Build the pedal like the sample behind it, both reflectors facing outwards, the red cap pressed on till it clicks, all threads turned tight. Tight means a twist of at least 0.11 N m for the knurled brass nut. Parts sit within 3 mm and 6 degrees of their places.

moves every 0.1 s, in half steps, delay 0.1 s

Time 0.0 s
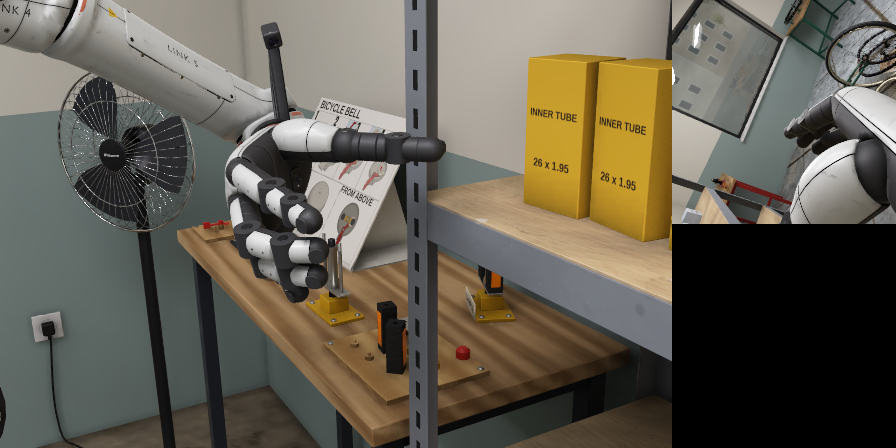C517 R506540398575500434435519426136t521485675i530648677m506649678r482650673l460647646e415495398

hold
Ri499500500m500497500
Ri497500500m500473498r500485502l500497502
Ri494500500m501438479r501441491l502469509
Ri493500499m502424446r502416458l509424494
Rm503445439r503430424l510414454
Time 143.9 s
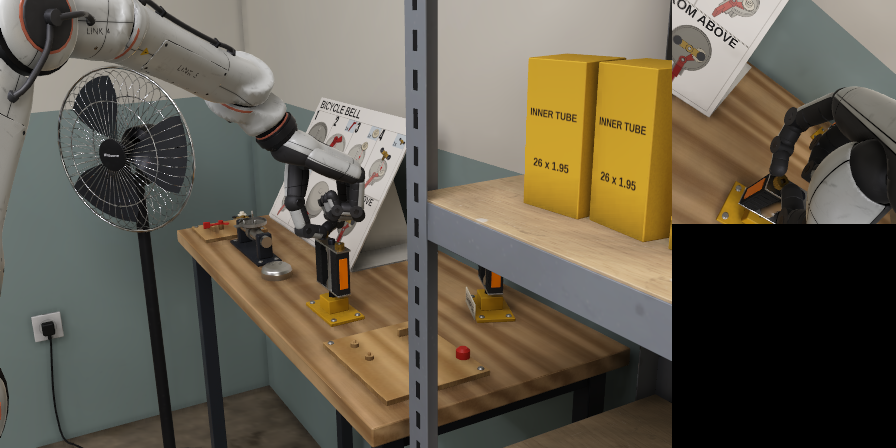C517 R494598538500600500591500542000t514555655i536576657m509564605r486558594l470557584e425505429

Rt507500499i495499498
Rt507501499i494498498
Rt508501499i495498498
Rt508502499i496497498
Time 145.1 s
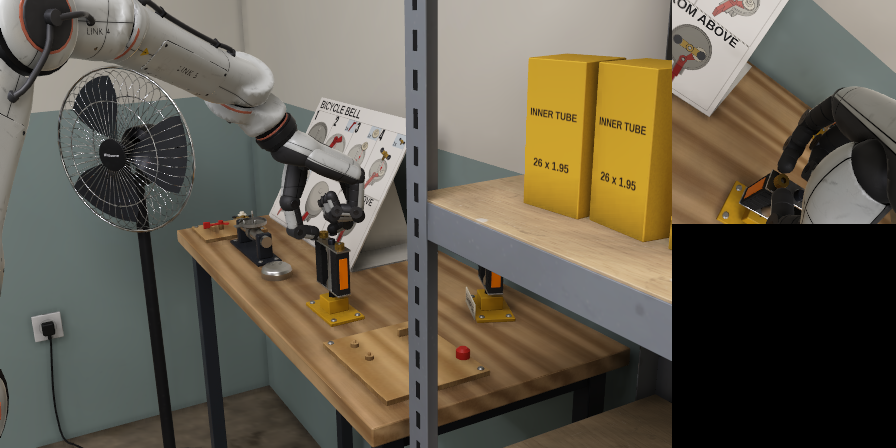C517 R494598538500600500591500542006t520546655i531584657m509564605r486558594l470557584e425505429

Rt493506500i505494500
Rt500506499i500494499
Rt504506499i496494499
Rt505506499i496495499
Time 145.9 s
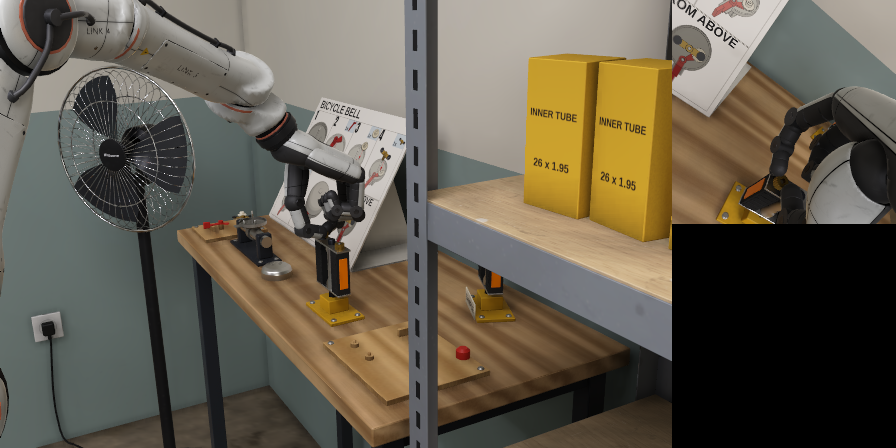C517 R494598538500600500591500542000t514554655i535576658m509564605r486558594l470557584e425505429

Rt508500499i495498498
Rt509501499i495498498
Rt508501499i495497498
Rt507502499
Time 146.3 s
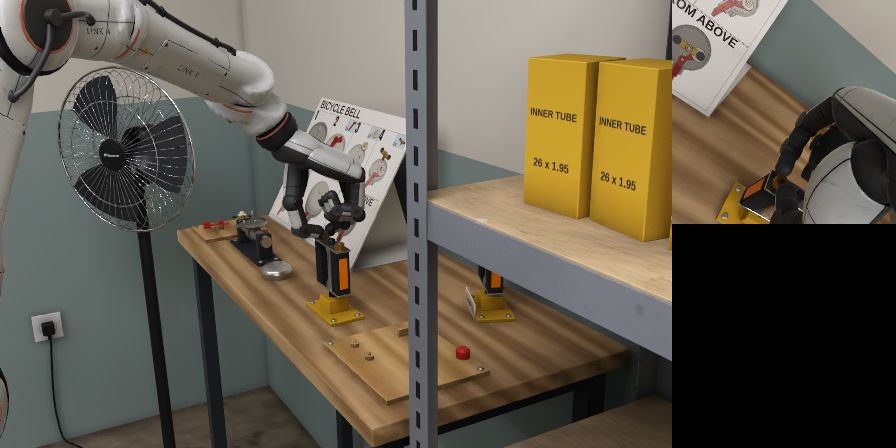C517 R494598538500600500591500542000t520551655i529580658m509564605r486558594l470557584e425505429

Rt506503498
Rt503497499i499502499
Rt501495500i499505499
Rt499495500i501504499
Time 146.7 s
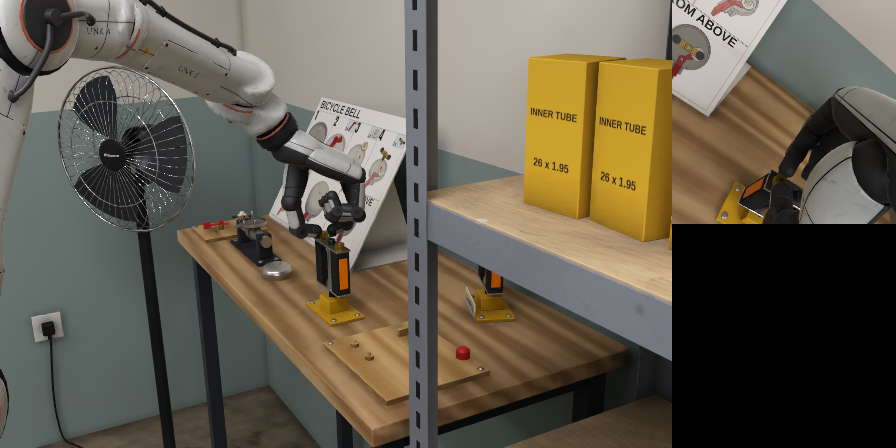C517 R494598538500600500591500542002t525549654i526581657m509564605r486558594l470557584e425505429

Rt494498500i506502500
Rt489502500i511498500
Rt487506500i512495500
Rt491507500i507494500
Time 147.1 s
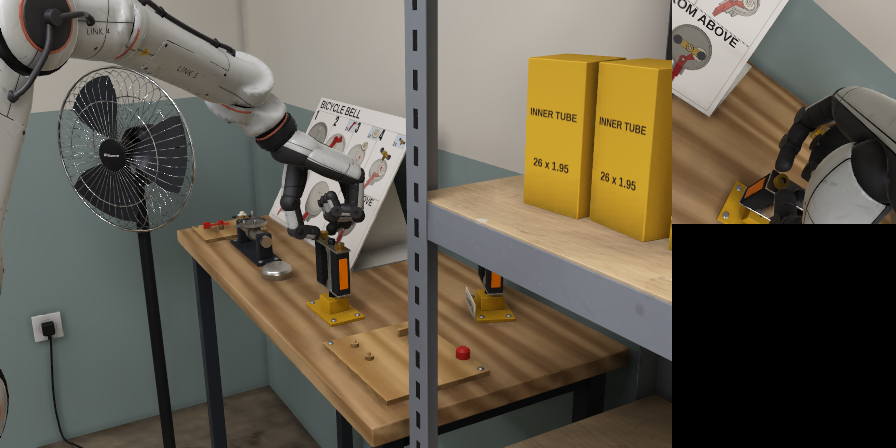C517 R494598538500600500591500542005t517547654i534583657m509564605r486558594l470557584e425505429

Rt497506500i501494500
Rt503506500i497494499
Rt505506499i496494498
Rt505503500i497496499
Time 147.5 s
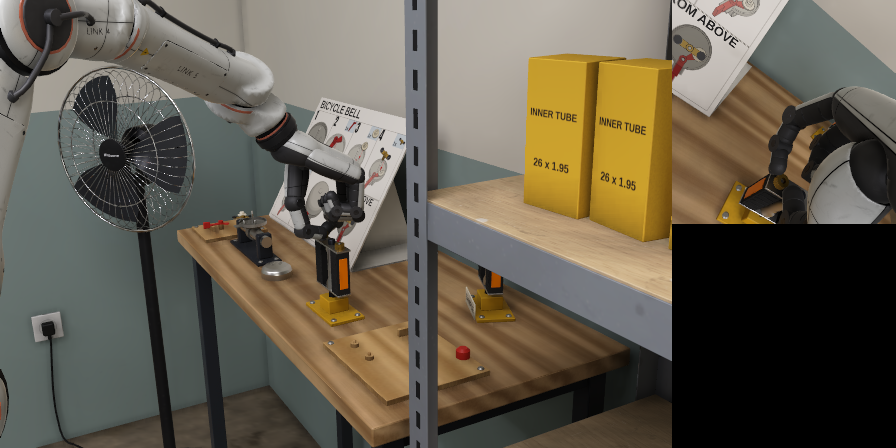C517 R494598538500600500591500542000t513555654i537576657m509564605r486558594l470557584e425505429

Ri497497499
Rt505501499i497498499
Rt506500498i496498498
Rt507500498i495499498
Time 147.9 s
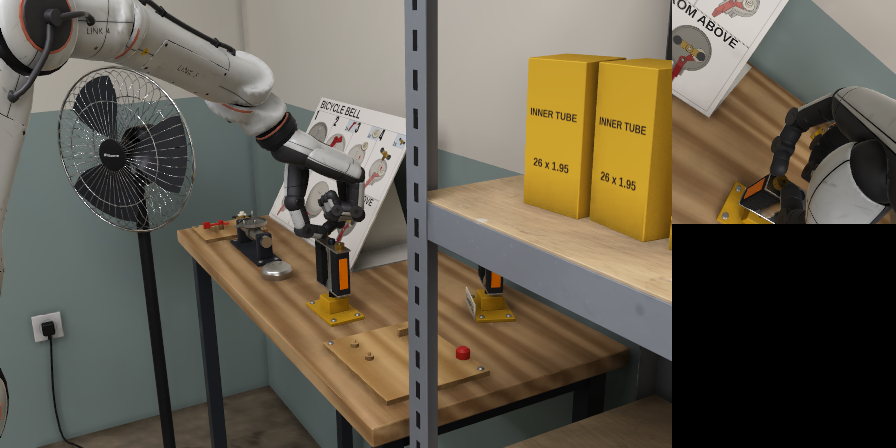C517 R494598538500600500591500542000t515554655i535577658m509564605r486558594l470557584e425505429

Rt507501498i494498497
Rt507502499i494498498
Rt507502499
Rt506503499
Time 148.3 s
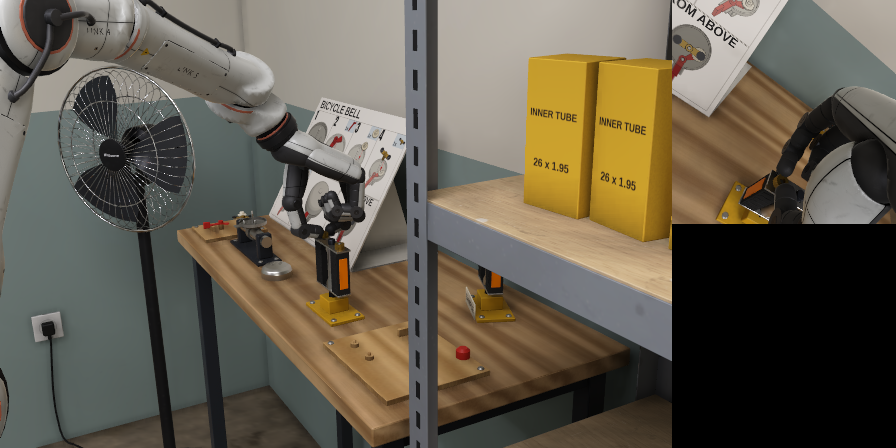C517 R494598538500600500591500542000t521551654i528580657m509564605r486558594l470557584e425505429

Rt504498500i499501500
Rt502495500i499504500
Rt501494500i499504499
Rt496496500i503503499
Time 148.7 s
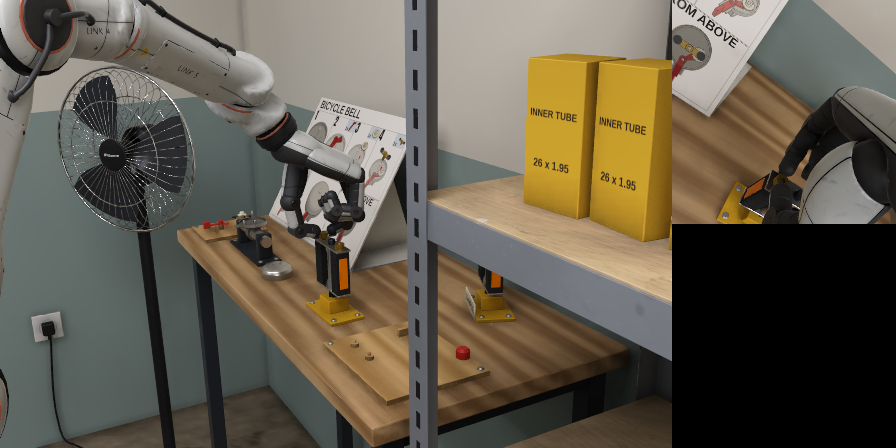C517 R494598538500600500591500542004t525547654i526582657m509564605r486558594l470557584e425505429

Rt490501500i508500500
Rt487505500i512496500
Rt489507500i510494500
Rt495506500i505494500
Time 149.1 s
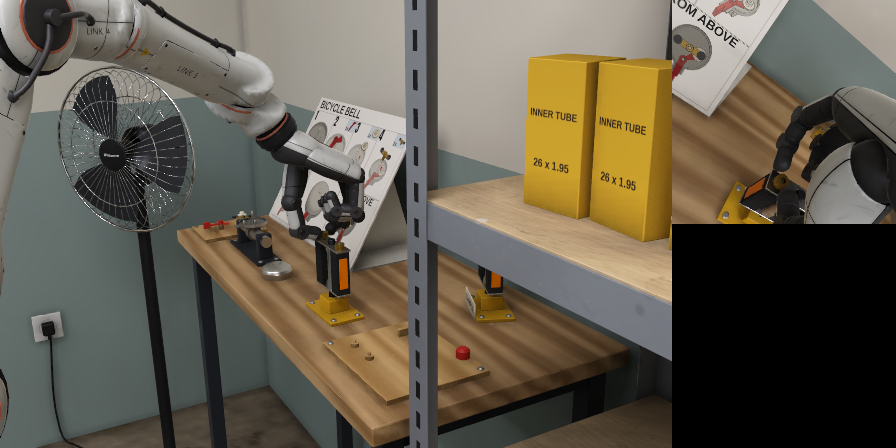C517 R494598538500600500591500542003t514548654i536582657m509564605r486558594l470557584e425505429

Rt501506499i499494499
Rt505506499i496494499
Ri496495499
Rt504502500i497497499
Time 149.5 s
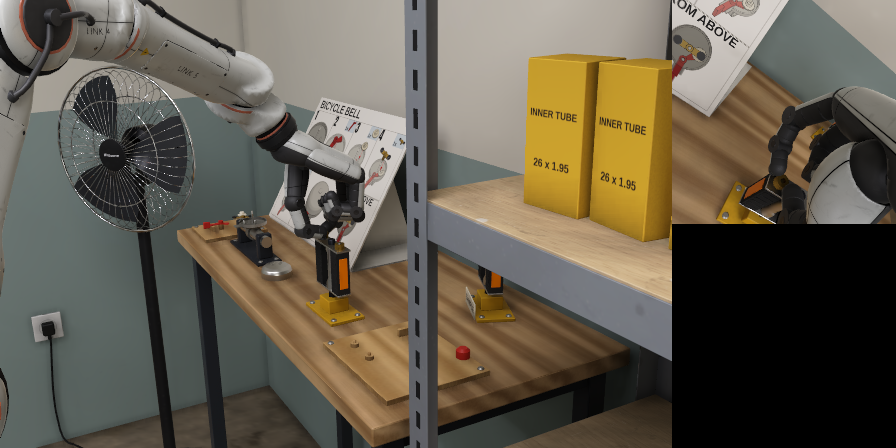C517 R494598538500600500591500542000t513555654i537575657m509564605r486558594l470557584e425505429

Ri497498498
Rt505500499i496499498
Rt507500499i495499498
Rt508500499i495498498
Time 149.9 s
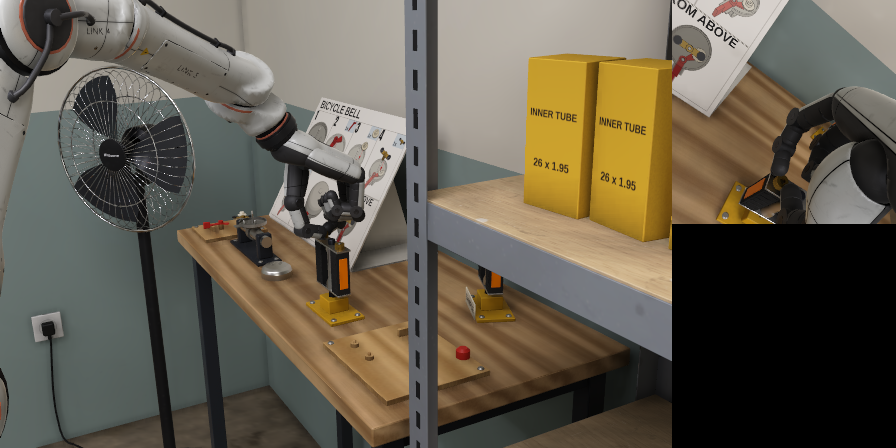C517 R494598538500600500591500542000t515553654i534577657m509564605r486558594l470557584e425505429

Rt508501499i495498498
Rt507502499i495497498
Rt507502499
Rt504499500i498500500
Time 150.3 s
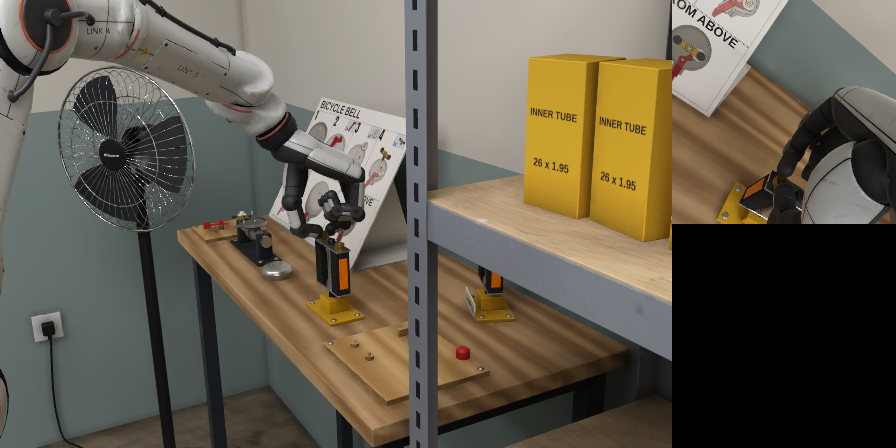C517 R494597538500600500591500542000t522551654i527580657m509564605r486558594l470557584e425505429

Rt502496500i499503500
Rt501494500i499505500
Rt498495500i501504499
Rt493499500i506501500
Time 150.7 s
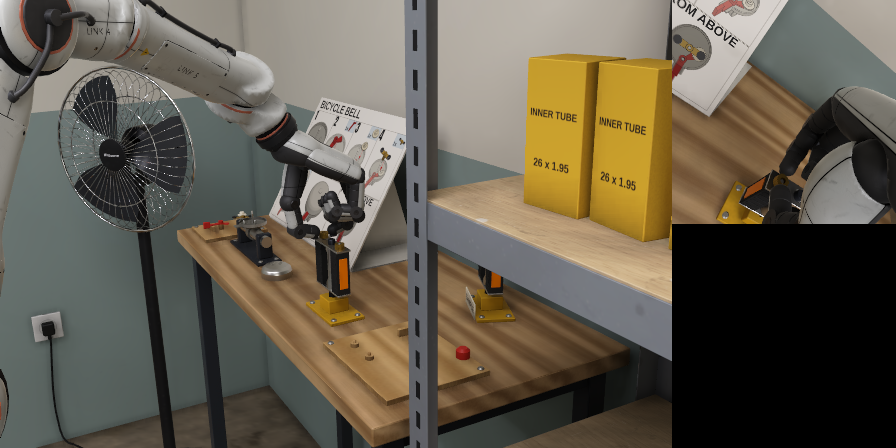C517 R494598538500600500591500542006t525546654i525583657m509564605r486558594l470557584e425505429

Rt488504500i511497500
Rt488507500i512494500
Rt492507500i507494500
Rt498506499i501494499
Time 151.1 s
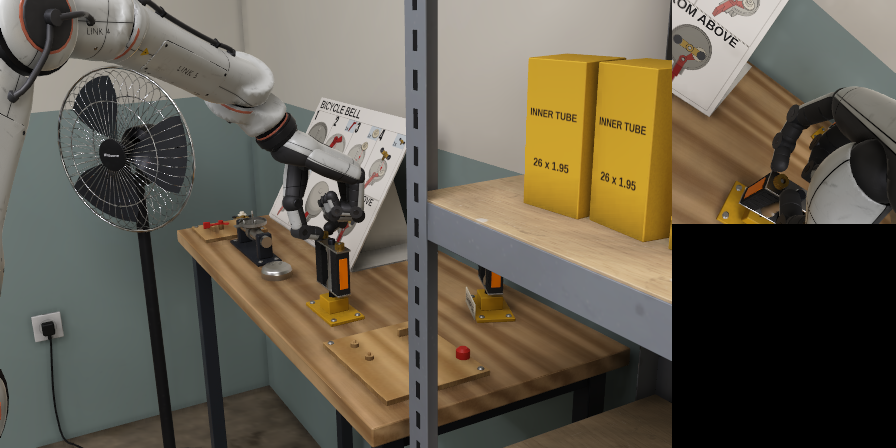C517 R494598538500600500591500542001t512550654i538580657m509564605r486558594l470557584e425505429

Rt503506499i496494498
Rt505505499i496494498
Rt505503500i497497499
Rt504501500i497498499
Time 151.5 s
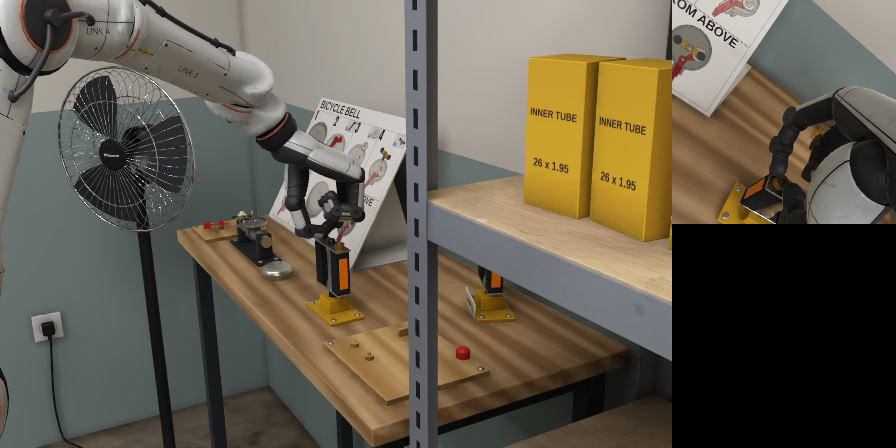C517 R494598538500600500591500542000t513555654i537575657m509564605r486558594l470557584e425505429

Rt505500499i496498498
Rt506500499i495499498
Rt507500499i495499498
Rt508501499i495498498
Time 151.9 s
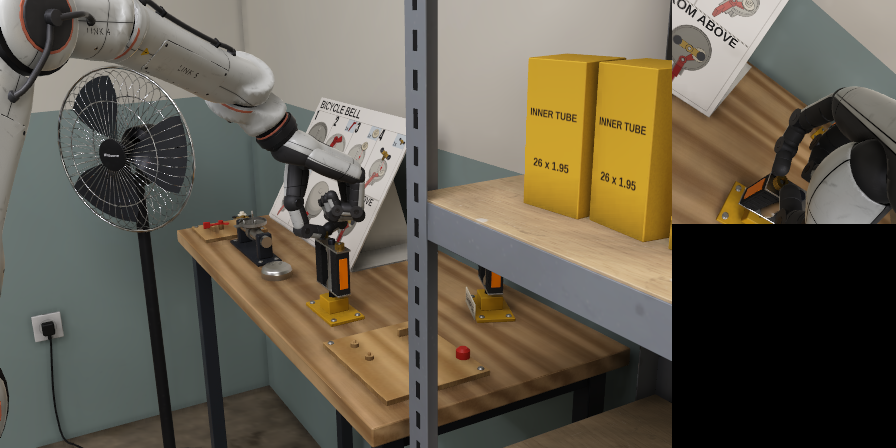C517 R494598538500600500591500542000t516553654i533578657m509564605r486558594l470557584e425505429

Rt508501499i495497498
Rt508502499
hold
Rt503498500i499502500
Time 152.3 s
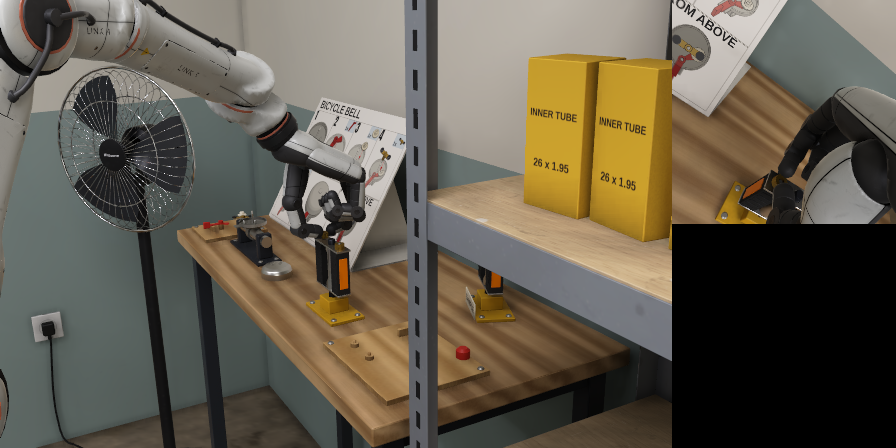C517 R494598538500600500591500542000t523550654i526580657m509564605r486558594l470557584e425505429

Rt502495500i499505500
Rt501495500i500505500
Rt495497500i504502500
Rt489501500i509498500
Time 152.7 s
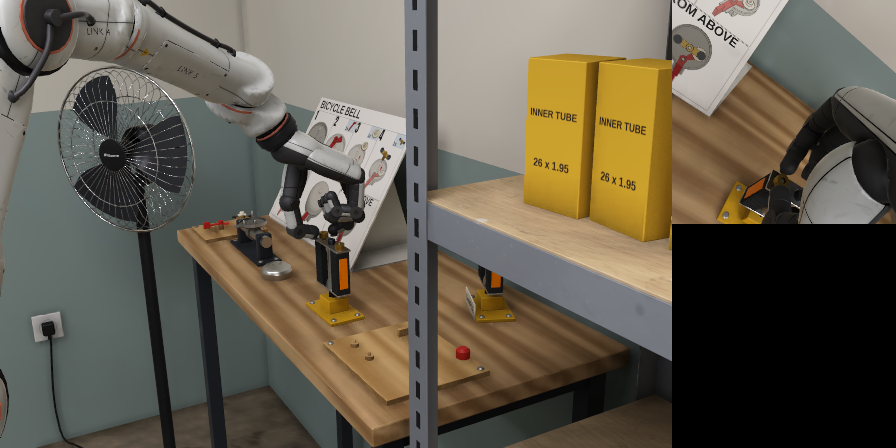C517 R494598538500600500591500542007t525546654i526584657m509564605r486558594l470557584e425505429

Rt486505500i512495500
Rt490507500i509494500
Rt497506499i504494499
Rt502506500i498494499
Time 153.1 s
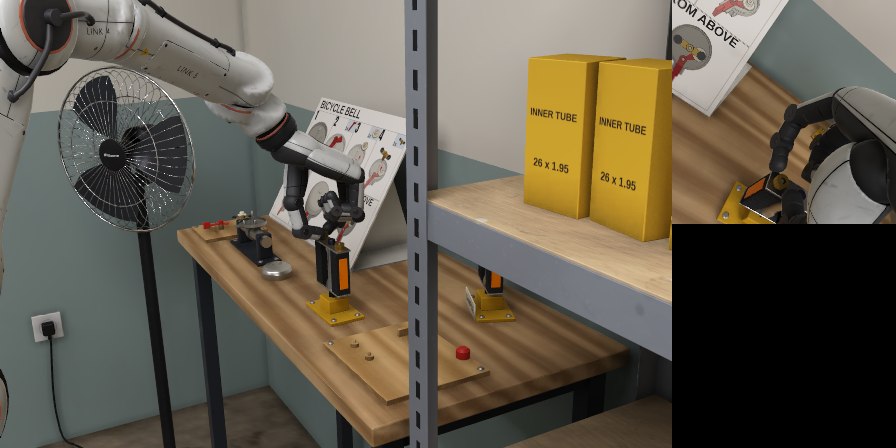C517 R494598538500600500591500542000t511551654i539579657m509564605r486558594l470557584e425505429

Rt505506499i496494498
Rt505504500i496496499
hold
Rt505501499i497498498
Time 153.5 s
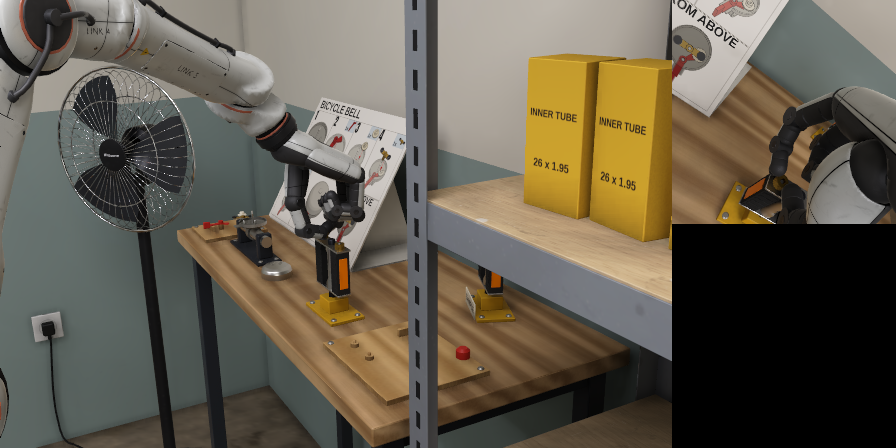C517 R494598538500600500591500542000t513555655i536576657m509564605r486558594l470557584e425505429

Rt506500499i496498498
Rt507500499i495499498
Rt507501498i494498498
Rt508501498i495498498
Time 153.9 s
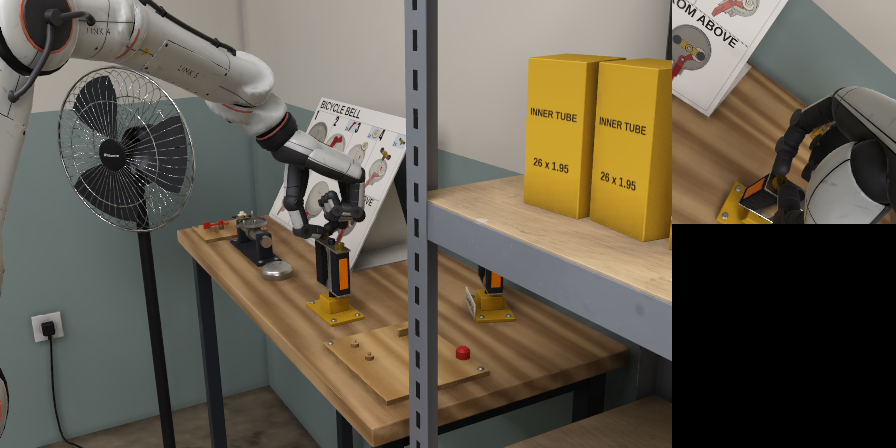C517 R494598538500600500591500542000t518552655i532578658m509564605r486558594l470557584e425505429

Rt507502498i495497498
Rt506502499
Rt503498500i498501499
Rt502496501i500504500
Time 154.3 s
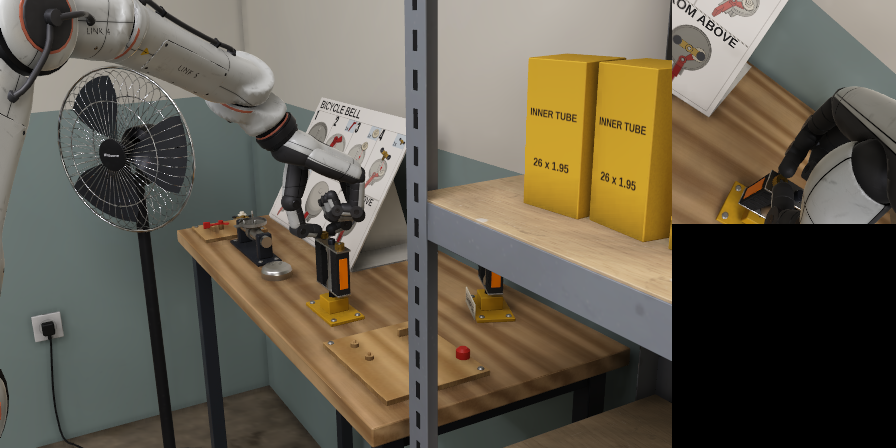C517 R494598538500600500591500542000t524550654i526580657m509564605r486558594l470557584e425505429

Rt501494501i499505500
Rt497496500i502503500
Rt491499500i507500500
Rt487504500i512496500
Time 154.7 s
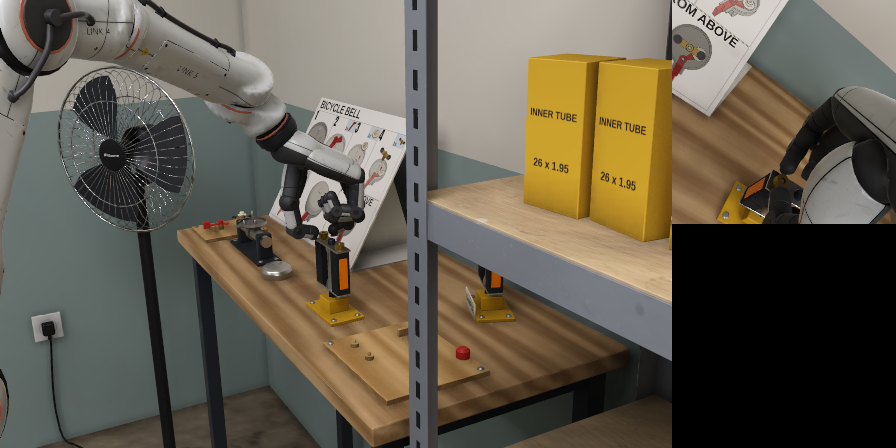C517 R494598538500600500591500542007t524545654i527584657m509564605r486558594l470557584e425505429

Rt488506500i511494500
Rt494507500i506494500
Rt500506499i500494499
Rt504506499i496494498
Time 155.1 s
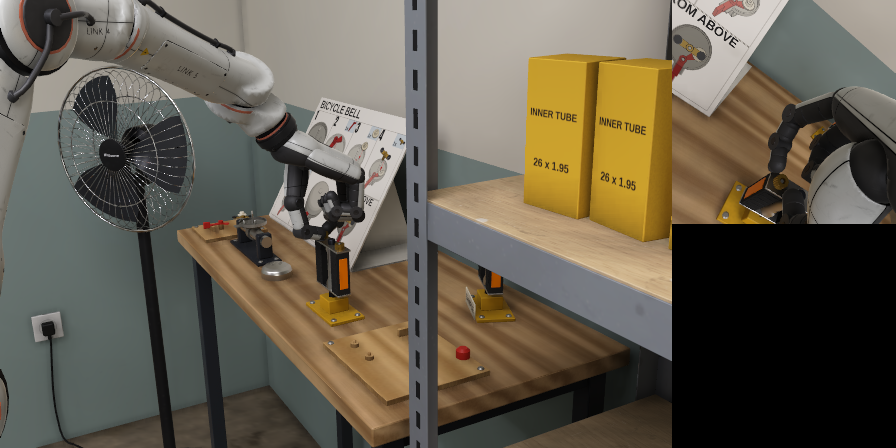C517 R494598538500600500591500542000t511552655i539578657m509564605r486558594l470557584e425505429

Rt505505499i496495498
Rt504503500i497497499
Rt504501500i497498499
Rt505500499i496498498
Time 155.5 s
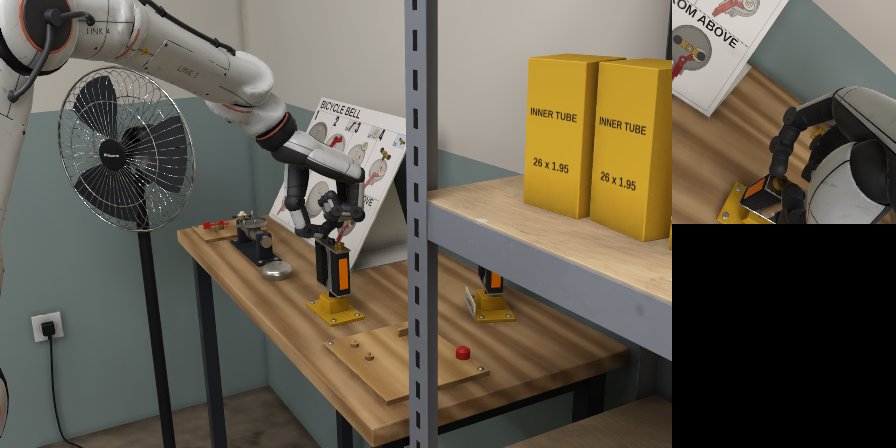C517 R494598538500600500591500542000t513555654i536576657m509564605r486558594l470557584e425505429

Rt506500499i495499498
Rt508500499i495499498
Rt508501499i495498498
Rt508501498i495497498
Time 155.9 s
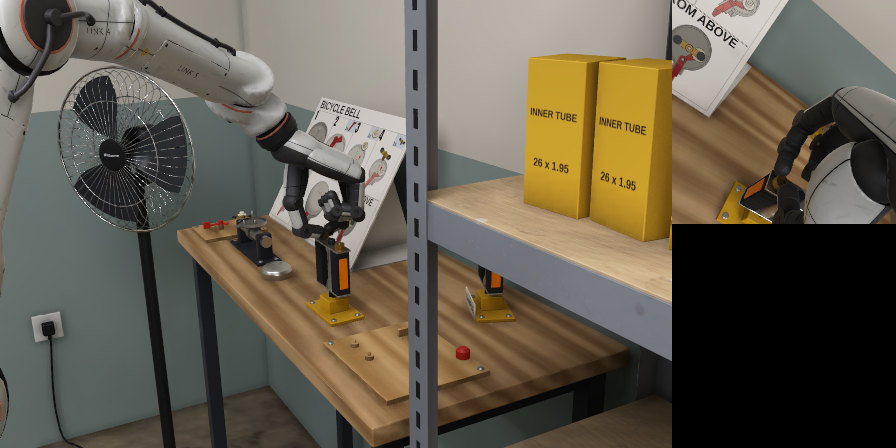C517 R494597538500600500591500542000t519551654i530579657m509564605r486558594l470557584e425505429

Rt507502498
Rt505503499
Rt502497501i499503500
Rt501494501i499505500
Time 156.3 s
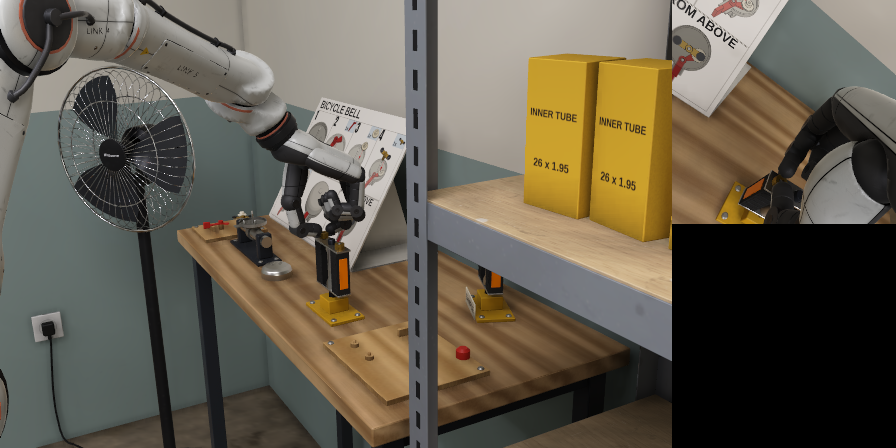C517 R494597538500600500591500542000t524550654i526579657m509564605r486558594l470557584e425505429

Rt500495501i501505500
Rt494497500i505502500
Rt489502500i510498500
Rt487506500i512495500
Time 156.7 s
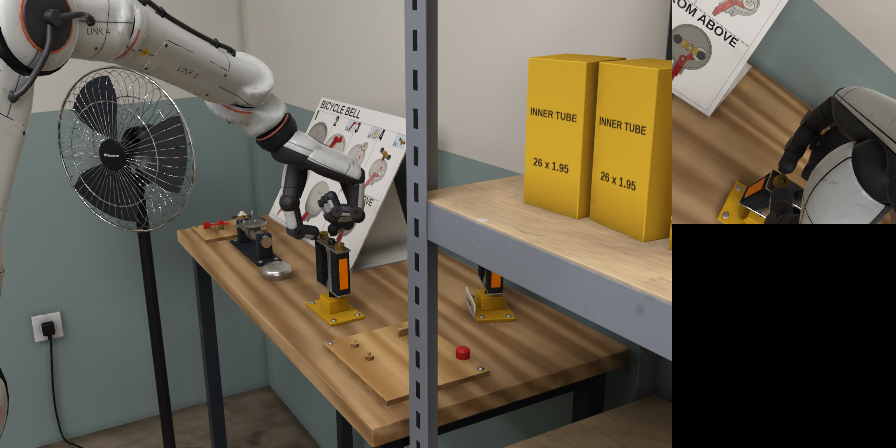C517 R494598538500600500591500542007t522545655i529584657m509564605r486558594l470557584e425505429

Rt491507500i508494500
Rt497506499i502494499
Rt502506499i497494499
Rt505506499i496494499
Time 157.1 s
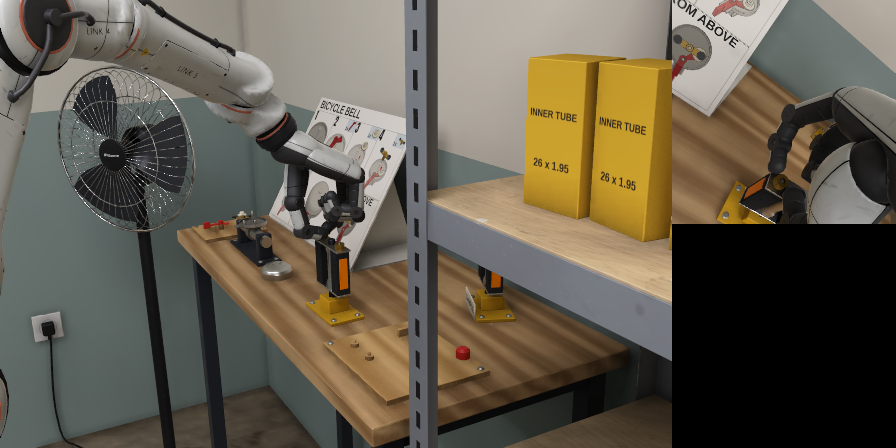C517 R494598538500600500591500542000t511553654i538577657m509564605r486558594l470557584e425505429

Rt505503500
Ri497498499
Rt505501499i496499498
Rt506500499i495499498
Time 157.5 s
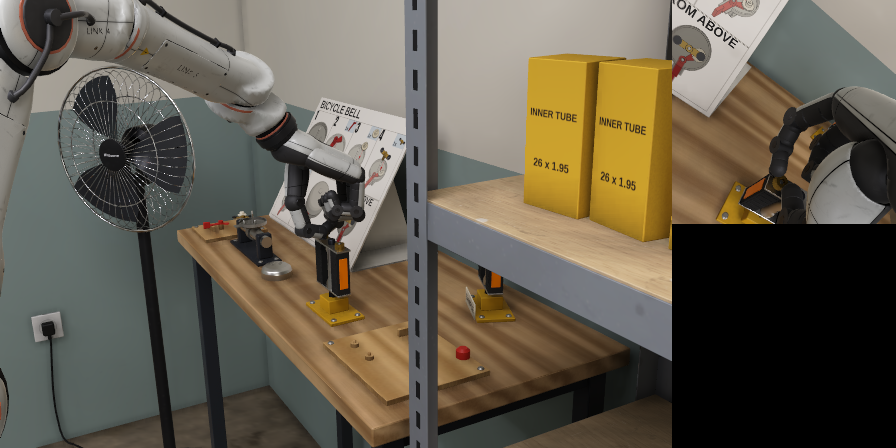C517 R494597538500600500591500542000t514555654i536576658m509564605r486558594l470557584e425505429

Rt507500499i495499498
Rt508500499i495498498
Rt508501499i495498498
Rt508502499i496497498
